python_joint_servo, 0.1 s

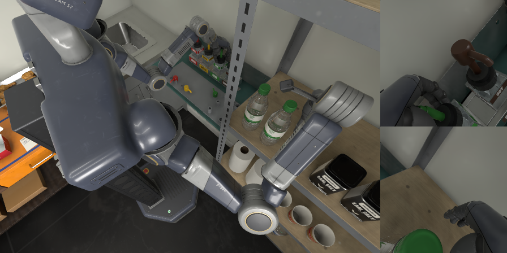R joints 63 69 -42 94 70 -99 -6, 494 -357 1230, 0 0 -100, 94 34 0, 96, tips 15 -12 123, 21 106 124, 4 106 125, -13 107 122, -28 104 102. L joints 0 37 -3 82 7 -82 -7, 607 159 1037, 0 0 -100, -98 20 0, 37, tips 18 -21 124, 24 -72 125, 6 -72 125, -10 -43 56, -22 -42 51. Torso joints 716. Base. Camera 59 -432 1744, 23 43 -87, 82 -57 -7
right.servo_j([1.101, 1.212, -0.731, 1.639, 1.217, -1.735, -0.113])
right.gripper.move(0.096)
right.move_thumb(0.015, -0.012, 0.123)
right.move_index(0.021, 0.106, 0.124)
right.move_middle(0.004, 0.106, 0.125)
right.move_ring(-0.013, 0.107, 0.122)
right.move_little(-0.028, 0.104, 0.102)
left.servo_j([0.007, 0.638, -0.058, 1.438, 0.122, -1.433, -0.126])
left.gripper.move(0.037)
left.move_thumb(0.018, -0.021, 0.124)
left.move_index(0.024, -0.072, 0.125)
left.move_middle(0.006, -0.072, 0.125)
left.move_ring(-0.010, -0.043, 0.056)
left.move_little(-0.022, -0.042, 0.051)
torso.move(0.716)
base.move(0.000, 0.000, 0.000)

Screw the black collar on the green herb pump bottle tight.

right.servo_j([1.101, 1.212, -0.731, 1.640, 1.217, -1.736, -0.113])
left.servo_j([0.012, 0.639, -0.057, 1.437, 0.136, -1.434, -0.147])
left.gripper.move(0.022)
left.move_thumb(0.008, -0.055, 0.112)
left.move_index(0.022, -0.055, 0.121)
left.move_middle(0.006, -0.055, 0.119)
left.move_ring(-0.010, -0.044, 0.055)
left.move_little(-0.021, -0.042, 0.051)
